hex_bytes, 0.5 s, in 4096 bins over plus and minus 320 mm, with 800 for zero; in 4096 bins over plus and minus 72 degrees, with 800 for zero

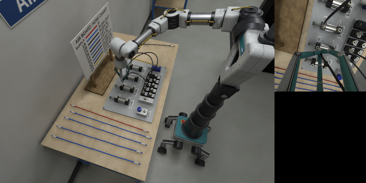R -106 863 688, 0 100 0, 85 0 -53, 1, tips 0 -6 199, 8 3 200, -7 2 200. Base. Camera 1841, 0 83 56, 100 1 0

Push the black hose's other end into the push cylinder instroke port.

800800800800800800FFF800800800800800800800800800800800800
